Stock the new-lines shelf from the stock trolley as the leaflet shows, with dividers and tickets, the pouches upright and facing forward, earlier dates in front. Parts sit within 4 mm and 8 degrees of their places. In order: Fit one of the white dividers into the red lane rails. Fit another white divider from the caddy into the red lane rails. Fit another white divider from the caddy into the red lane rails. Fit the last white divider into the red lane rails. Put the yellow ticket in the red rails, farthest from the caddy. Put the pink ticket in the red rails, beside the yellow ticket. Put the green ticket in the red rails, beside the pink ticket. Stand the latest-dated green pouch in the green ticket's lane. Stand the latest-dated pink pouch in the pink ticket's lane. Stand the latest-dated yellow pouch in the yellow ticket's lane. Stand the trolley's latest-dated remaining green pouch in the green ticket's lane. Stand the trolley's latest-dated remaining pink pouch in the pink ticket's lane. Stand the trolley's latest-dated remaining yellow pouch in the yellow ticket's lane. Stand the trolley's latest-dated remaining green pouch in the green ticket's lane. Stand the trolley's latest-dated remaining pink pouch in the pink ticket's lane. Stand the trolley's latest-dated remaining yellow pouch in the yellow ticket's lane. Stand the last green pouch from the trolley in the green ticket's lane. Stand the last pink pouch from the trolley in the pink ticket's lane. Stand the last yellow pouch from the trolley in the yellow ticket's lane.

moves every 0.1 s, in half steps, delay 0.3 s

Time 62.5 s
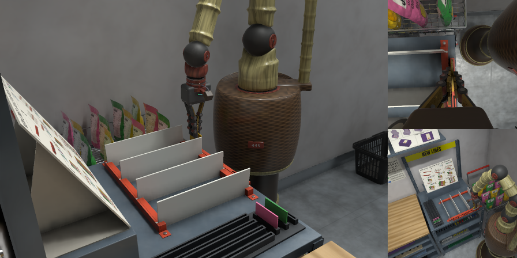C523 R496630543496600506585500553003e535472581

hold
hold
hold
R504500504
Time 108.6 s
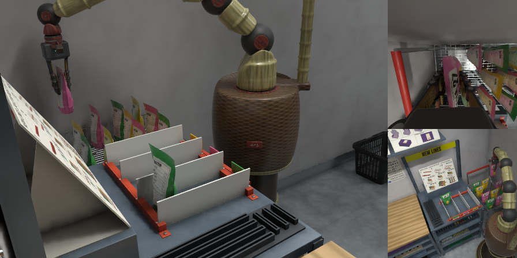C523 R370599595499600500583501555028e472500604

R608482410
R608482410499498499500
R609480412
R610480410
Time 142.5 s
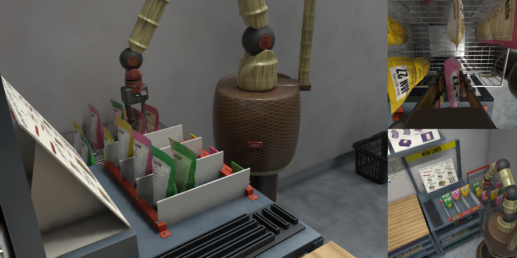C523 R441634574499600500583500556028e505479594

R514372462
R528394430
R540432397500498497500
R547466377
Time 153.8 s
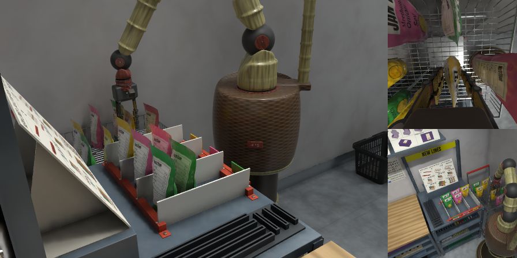C523 R427651602501600500585499553046e487494607

hold
hold
hold
hold
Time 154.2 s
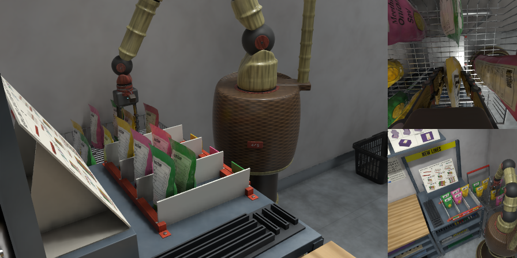C523 R427653603500600500585500553035e486496607

hold
R501492501
R501472501
R501446501
R501410501
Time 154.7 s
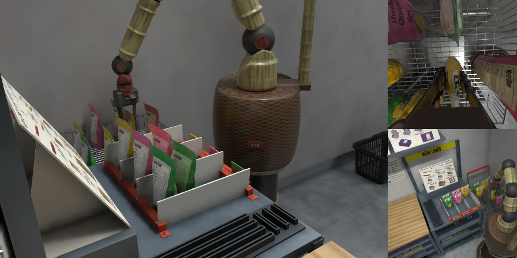C523 R427653603500600500585500553028e486496607

R504382499
R507364490
R512364475
R519378444
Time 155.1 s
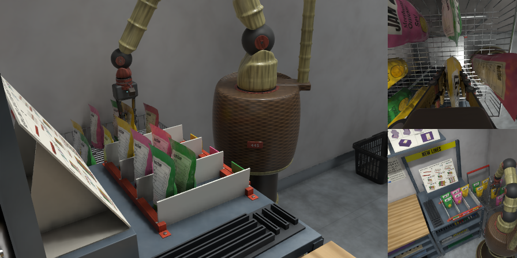C523 R427637602499600500585501553028e494486607

R530398415501498499500
R540420391
R542434381500496497500
R544442377
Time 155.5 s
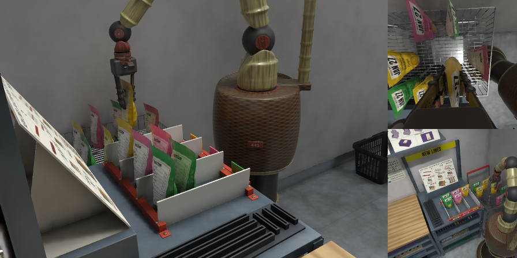C523 R430615595499600500585501553028e509473604

R544444377499496499500
R544446374497496500500
R545454373499496499500
R545466370499496499500
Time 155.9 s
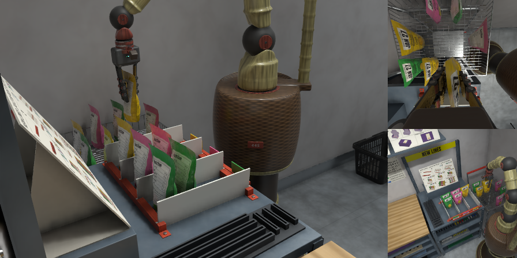C523 R438603571500600501584500554028e518469596

R545478367499496499500
R544490366496496498500
R544502371496496498500
R536534398
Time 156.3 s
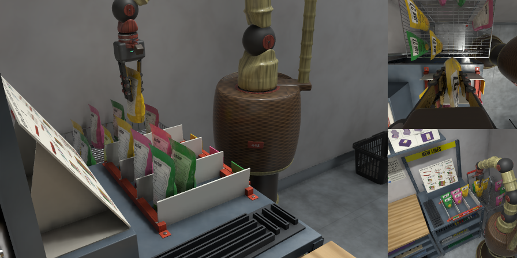C523 R446595545499600501582500557028e523468587

R525566430
R512588466499500499500
R505592487
R503578500
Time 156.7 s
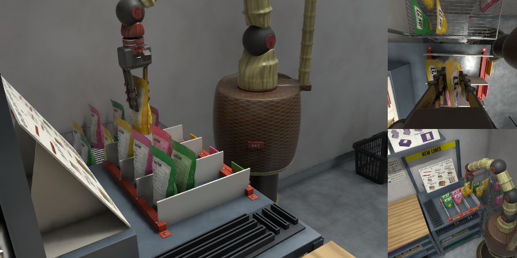C523 R454601520500600501581500559028e520472577

R504558502
R504530502
hold
hold
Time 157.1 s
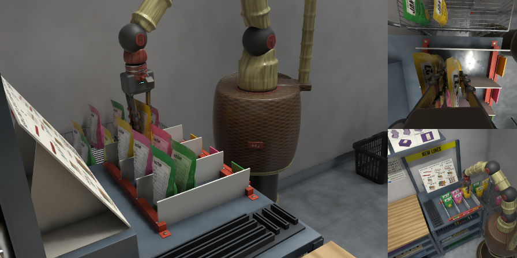C523 R454617518501600501581499558028e515479571

hold
R501498501
hold
hold
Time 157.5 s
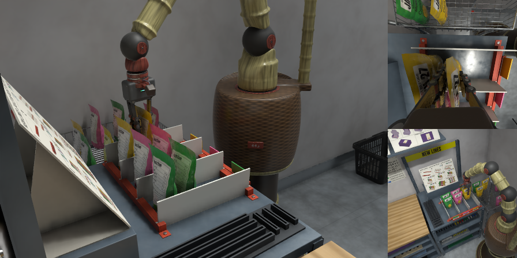C523 R455619518500600500581500559028e514479570

hold
hold
hold
hold
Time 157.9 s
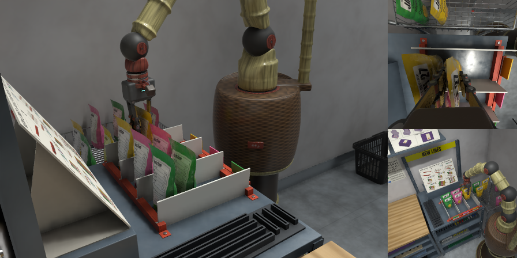C523 R455619518500600500581500559028e514480570

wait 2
R501504504
R500514506
R500524506
R500526503
R501520501
R501510501
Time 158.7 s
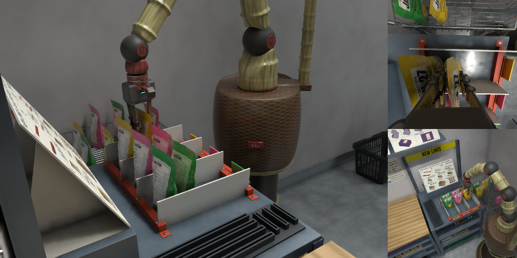C523 R454622519500600500581499559028e513481569

R503502503
R503500503499500501514
hold
R503498500500500500500
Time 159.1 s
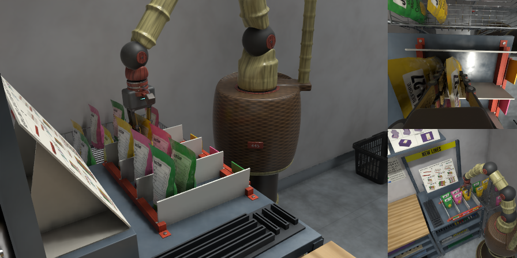C523 R454626519500600500581500559028e511483568

R503496500
hold
hold
R503496503
